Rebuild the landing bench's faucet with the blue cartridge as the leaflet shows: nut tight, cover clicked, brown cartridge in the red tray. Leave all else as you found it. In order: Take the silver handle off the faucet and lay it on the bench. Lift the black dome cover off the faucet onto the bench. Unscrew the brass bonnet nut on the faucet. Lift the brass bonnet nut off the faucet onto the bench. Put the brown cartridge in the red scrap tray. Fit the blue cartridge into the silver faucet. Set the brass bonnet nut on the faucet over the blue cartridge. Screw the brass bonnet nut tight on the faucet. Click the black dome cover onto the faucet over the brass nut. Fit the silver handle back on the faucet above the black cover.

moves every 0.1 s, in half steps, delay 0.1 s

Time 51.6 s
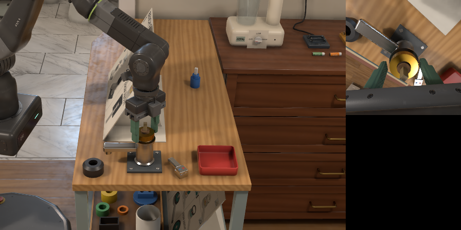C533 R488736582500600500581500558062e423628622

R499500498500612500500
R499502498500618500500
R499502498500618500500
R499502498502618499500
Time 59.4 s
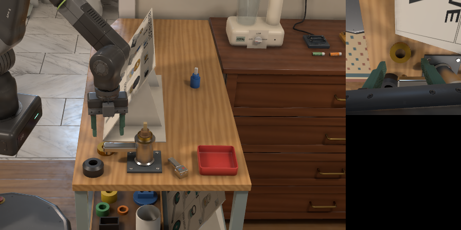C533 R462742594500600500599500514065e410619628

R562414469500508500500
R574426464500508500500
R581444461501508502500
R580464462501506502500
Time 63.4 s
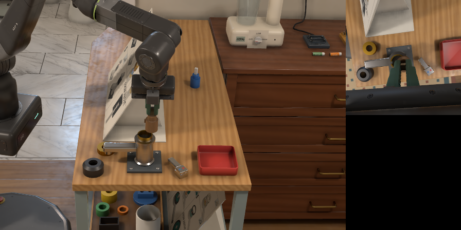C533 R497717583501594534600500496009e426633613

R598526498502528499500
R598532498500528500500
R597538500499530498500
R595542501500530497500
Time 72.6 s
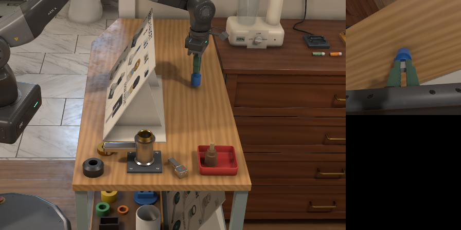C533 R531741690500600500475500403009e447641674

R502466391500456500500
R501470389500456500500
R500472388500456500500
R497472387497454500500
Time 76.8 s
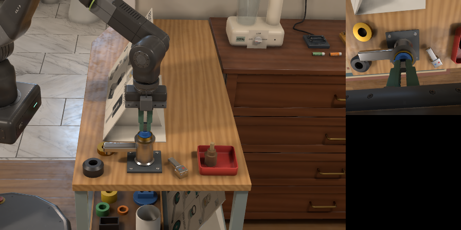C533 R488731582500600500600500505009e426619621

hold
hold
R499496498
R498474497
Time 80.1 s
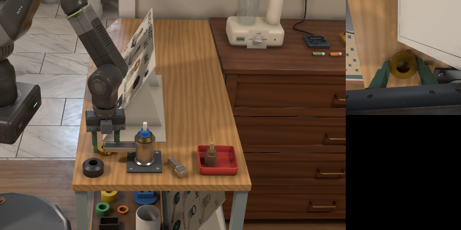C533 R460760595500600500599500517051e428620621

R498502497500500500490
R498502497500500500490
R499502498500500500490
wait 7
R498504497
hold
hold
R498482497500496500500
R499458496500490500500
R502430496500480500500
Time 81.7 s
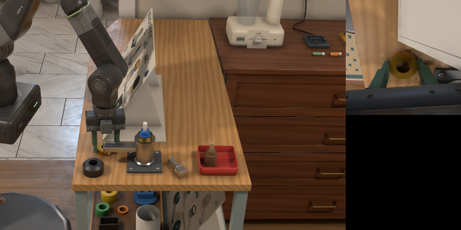C533 R460759595500600499598500518051e427619622

R505412496501470502500
R512402493501464502500
R520402487500464500500
R532406482500462500500
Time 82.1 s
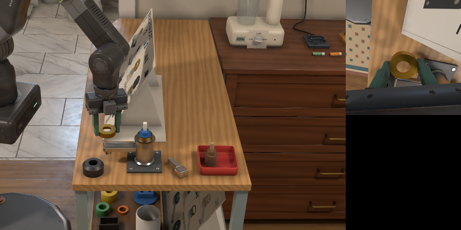C533 R462738594500600500592500540051e412609627

R544412478502462499500
R560428470502462499500
R574446464500462500500
R581478461500464500500
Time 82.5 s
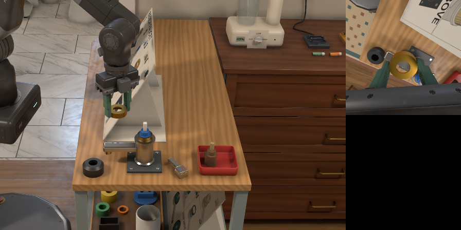C533 R471722590501600500579500561051e409608628

R580504462500466500500
R559524471500472500500
R535530483500480500500
R511522491
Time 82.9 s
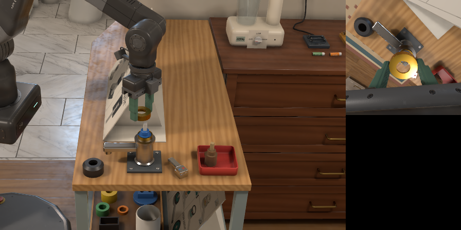C533 R488722582499600500560500580051e422616622

hold
hold
R499500498
R499504498
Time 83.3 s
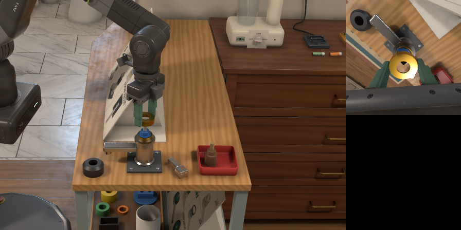C533 R488723582500600500558500581051e423616622

R499522498
R499542498
R499550498
R499544498
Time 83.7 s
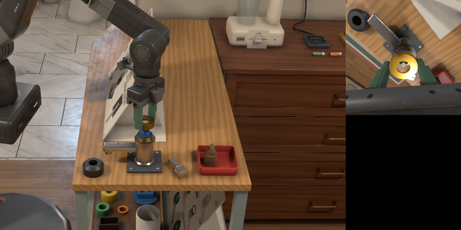C533 R488728582500600500558500581051e425618621

R497536500
R496530498
R498518497
hold
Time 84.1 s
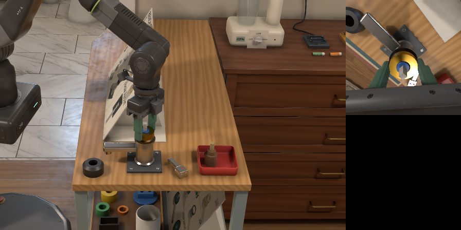C533 R489736582500600500558500581051e428621620

hold
R498506497500538500500
R498506497500576500500
R498506497500600500500
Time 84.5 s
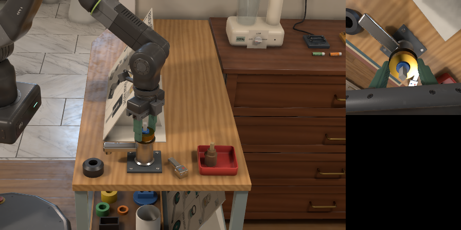C533 R489736582500600500566500575051e428621620

R498506497500612500500
R498506497500616500500
R498506497500616500500
R498506497500618500500
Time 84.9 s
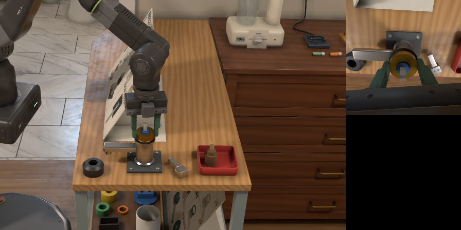C533 R489736582500600500600500497051e428621620

R498506497500618500500
R498506497500616500500
R498504497499616498500
R498504497499618498500
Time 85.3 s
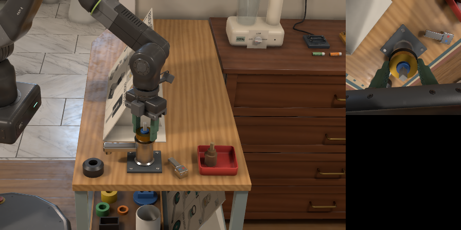C533 R489736582500600500564500423051e428621620

R498504497500618500500
R498504497500618500500
R498504497500616500500
R498504497500616500500
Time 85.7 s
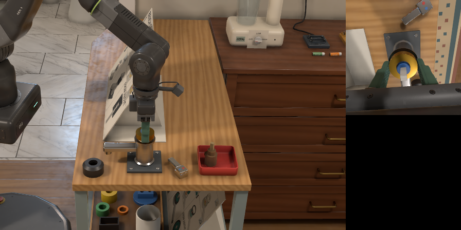C533 R489736582500600500494500400051e428621620

R498504497500614500500
R498504497500598500500
R498504497500576500511
R498504497500544500500
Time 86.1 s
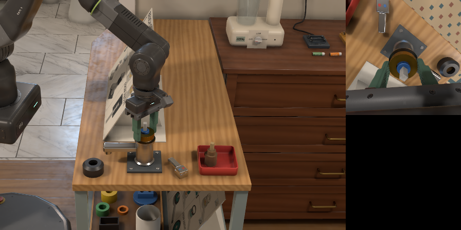C533 R489736582500600500425500434051e428621620

R498504497500518500500
hold
hold
hold
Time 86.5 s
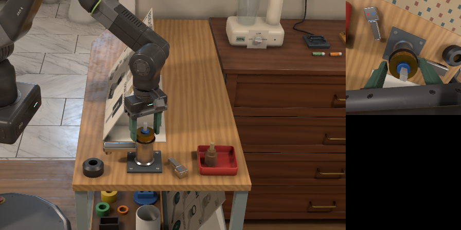C533 R489737582500600500413500451062e428621620

R499500498500494500500
R499500498500460500500
R499500498500424500500
R498500497500398500500
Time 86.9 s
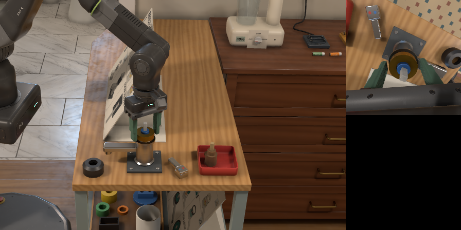C533 R489737582500600500424500435062e428621620

R498502497500386500500
R499502498500382500500
R499502498500382500500
R499500498500382500500
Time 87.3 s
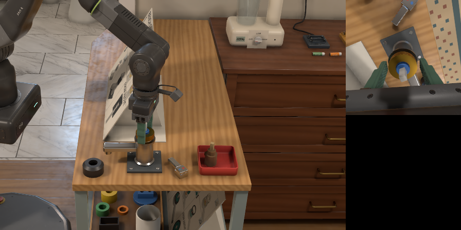C533 R489737582500600500486500401062e428621620

R498500497500382500500
R498502497500380500500
R499502498500380500500
R497502500500382500500
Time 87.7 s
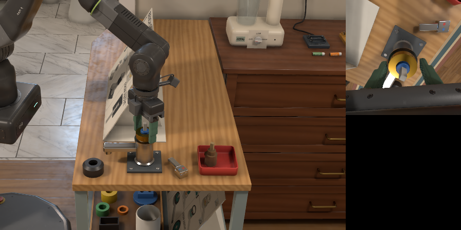C533 R489736582500600500575500434062e428621620

R497502500500382500500
R498502497500382500500
R499500498500384500500
R499500498500400500500
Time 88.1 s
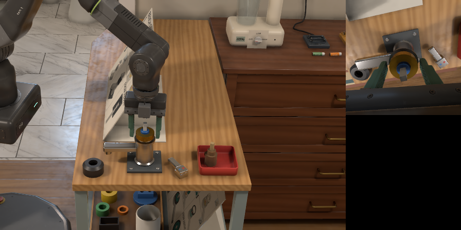C533 R488737582500600500599500515062e428621620

R499502498500422500460
R498502497500456500460
R498502497500484500460
R498500497500498500460
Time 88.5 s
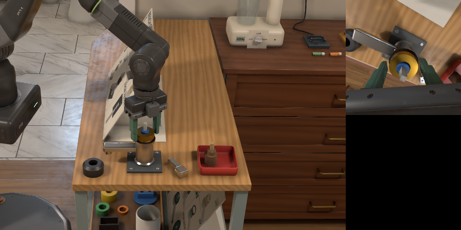C533 R489736582500600500581500558052e428621620

R498502497500502500490
R498502497500502500490
R498502497500508500490
R498502497500540500500
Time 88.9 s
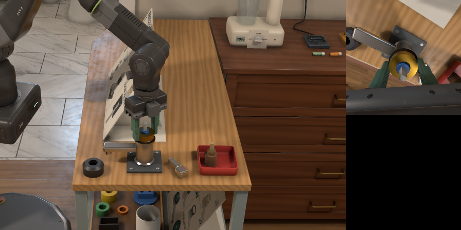C533 R489736582500600500582500558051e428621620

R498502497500576500500
R498502497500602500500
R498502497500614500500
R498502497500618500500
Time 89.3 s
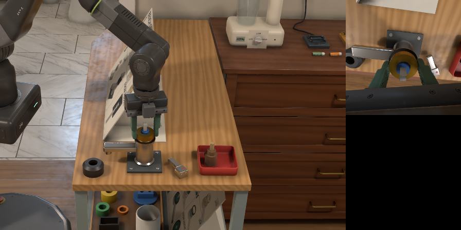C533 R489737582500600500600500504051e428621620

R498502497500620500500
R498502497500620500500
R498502497500620500500
R498502497500620500500
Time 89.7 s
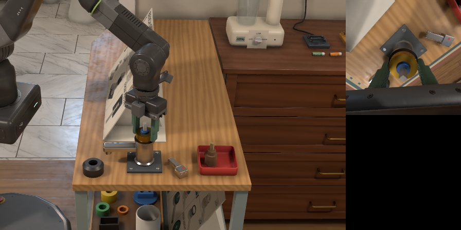C533 R489737582500600500575500433051e428621620

R498502497499620498500
R498502497499620498500
R498502497500620500500
R498502497500618500500
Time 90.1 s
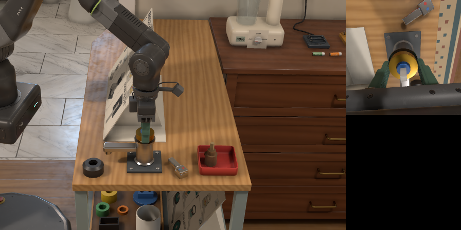C533 R488737582500600500485500401051e428621620

R498502497500616500500
R498502497500600500500
R498502497500578500511
R498502497500544500500
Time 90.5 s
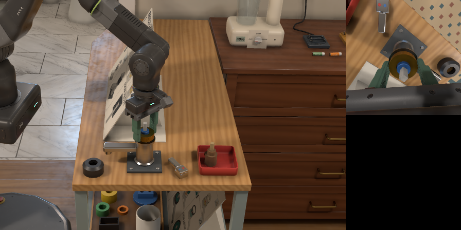C533 R489737582500600500420500440051e428621620

R498502497500516500500
hold
hold
R499500498
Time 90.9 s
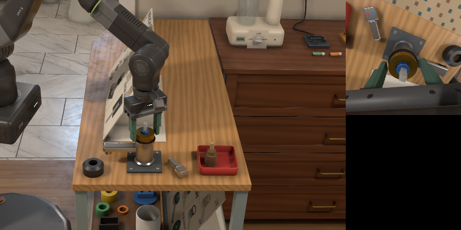C533 R488737582500600500413500451062e428621620

R499500498500494500500
R499500498500460500500
R499502498500424500500
R499502498500398500500
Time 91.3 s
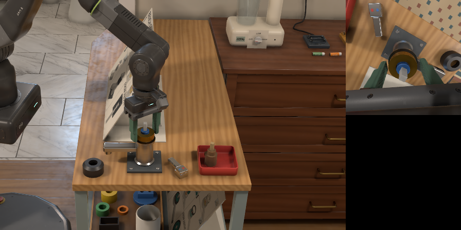C533 R488737582500600500430500428062e428621620

R499502498500386500500
R499502498500382500500
R498502497500382500500
R498500497500382500500
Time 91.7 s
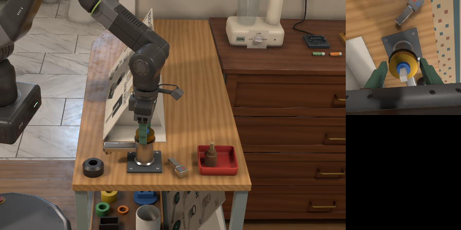C533 R489737582500600500497500400062e428621620

R498500497500382500500
R499500498500380500500
R499502498500380500500
R499502498500382500500
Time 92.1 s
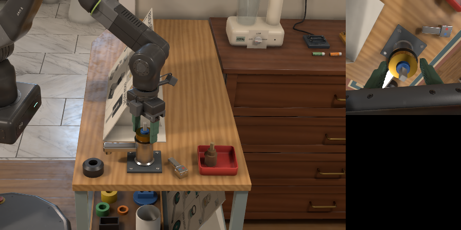C533 R489737582500600500582500443062e428621620

R499502498500382500500
R499502498500382500500
R498502497500384500500
R498500497500400500500
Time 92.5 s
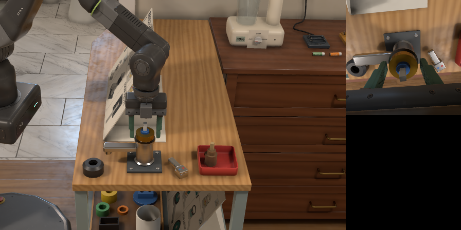C533 R489737582500600500599500515062e428621620

R499500498500422500460
R499502498500456500460
R499502498500484500460
R498502497502498499460
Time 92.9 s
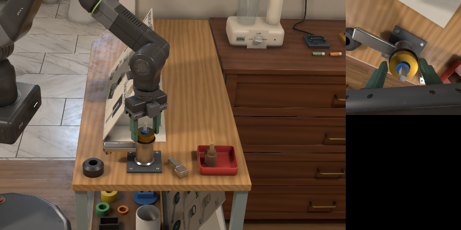C533 R489737582500600500581500558052e429621620

R498500497502502499490
R498500497500502500490
R498500497500500500490
hold
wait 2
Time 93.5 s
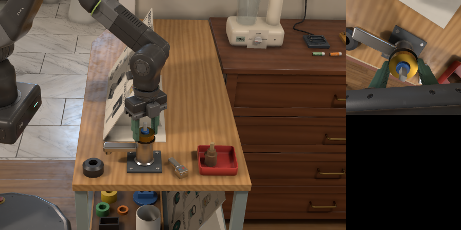C533 R489737582500600500581500559051e428621620

hold
R498500497500540500500
R498500497500580500500
R498500497500604500500
R498500497500614500500
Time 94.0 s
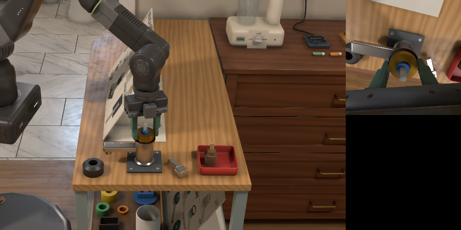C533 R489737582500600500599500514051e428621620

R499500498500618500500
R499500498500618500500
R499500498500618500500
R499500498500620500500
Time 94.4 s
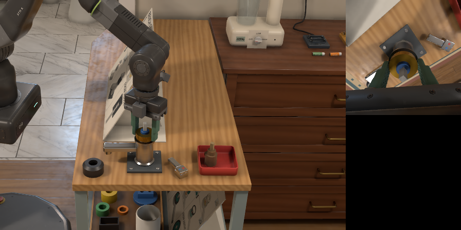C533 R488737582500600500575500434051e428621620

R499500498500620500500
R498500497500620500500
R498500497500618500500
R499500496500618500500
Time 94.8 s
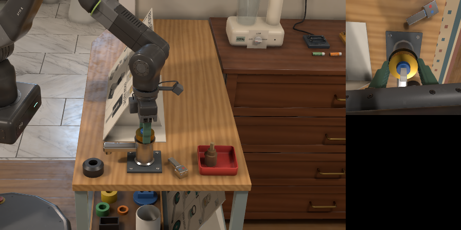C533 R488737582500600500496500400051e428621620

R499500496500620500500
R499500496500616500500
R499500496500600500500
R499500496500578500511
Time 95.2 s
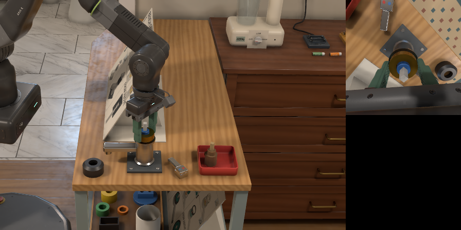C533 R488737582500600500430500429051e428621620

R499500496500544500500
hold
hold
hold
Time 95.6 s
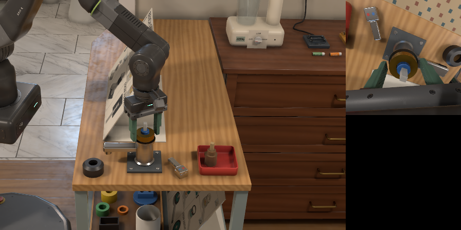C533 R489737582500600500413500451062e428621620

R497502500
R497502500500494500500
R499502498500462500500
R499502498500424500500
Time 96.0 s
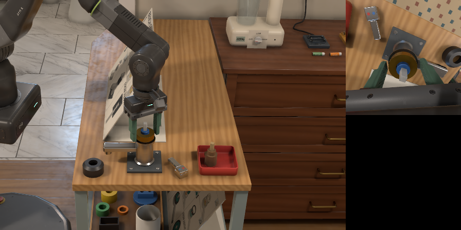C533 R489737582500600500419500441062e428621620

R499502498500398500500
R499502498500386500500
R498502497500382500500
R498502497500382500500
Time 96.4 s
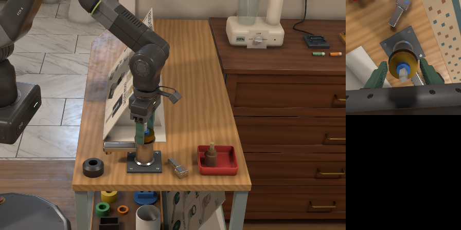C533 R489737582500600500486500401062e429621620

R496500498500382500500
R497500500500380500500
R499500498500380500500
R499502498500382500500
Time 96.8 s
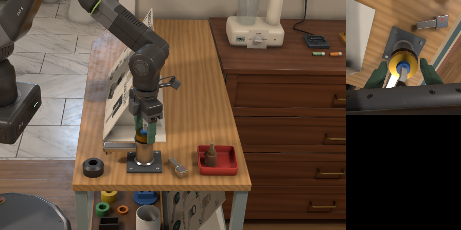C533 R488737582500600500568500426062e428621620

R499502498500382500500
R499502498500382500500
R498502497500380500500
R498502497500384500500
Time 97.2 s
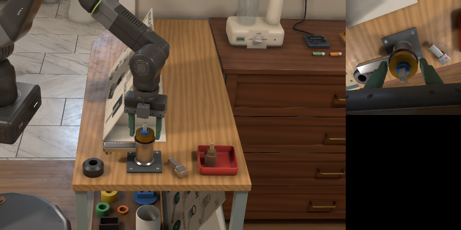C533 R489737582500600500600500505062e429621620

R499500498500400500500
R499500498500424500460
R499500498500456500460
R498502497502484499460
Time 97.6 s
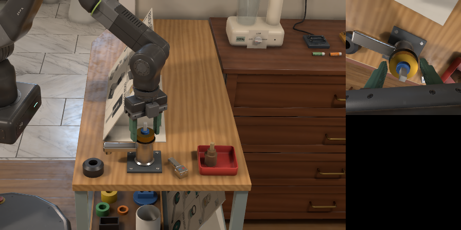C533 R489737582500600499582501558062e429621620

hold
R498502497500502500460
R498502497500502500490
R498502497500506500490
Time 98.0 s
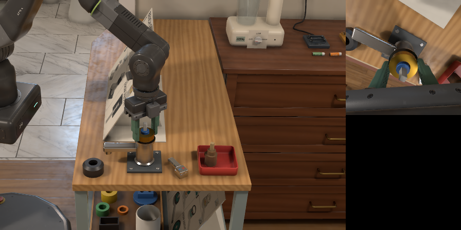C533 R489737582500600500581500558051e428621620

R498502497500538500490
R498502497500576500500
R498502497500602500500
R498502497500614500500
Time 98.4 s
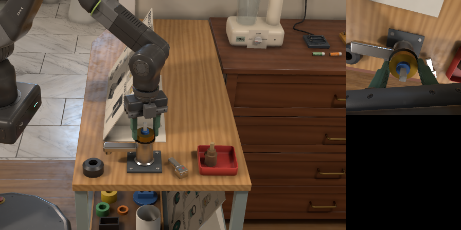C533 R489737582500600500599500515051e428621620

R498502497500620500500
R499502498500620500500
R499502498500620500500
R499502498500618500500
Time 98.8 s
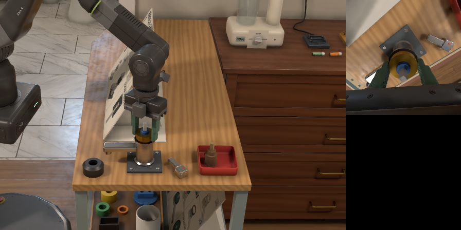C533 R488737582500600500574500433051e428621620

R498502497500618500500
R498502497500620500500
R498502497500620500500
R498502497500618500500
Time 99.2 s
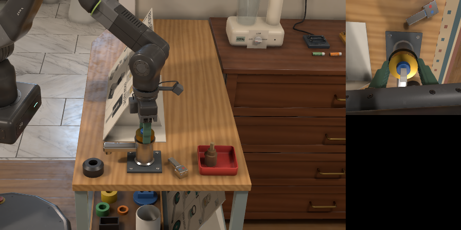C533 R488737582500600500507500400051e429621620

R498502497500618500500
R499502496500616500500
R499502496500600500500
R499502496499578498511
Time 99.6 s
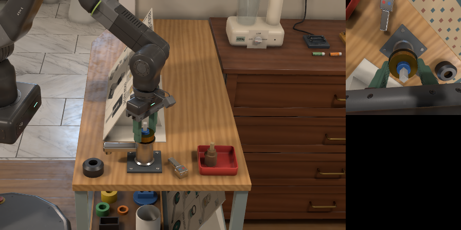C533 R488737582500600500424500435051e429621620

R499502496499544498500
hold
R498502497500502500500
hold
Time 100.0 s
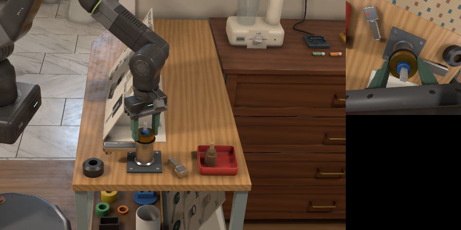C533 R488737582500600500413500451062e429621620

hold
R499500498500492500500
R499500498500460500500
R499500498500424500500
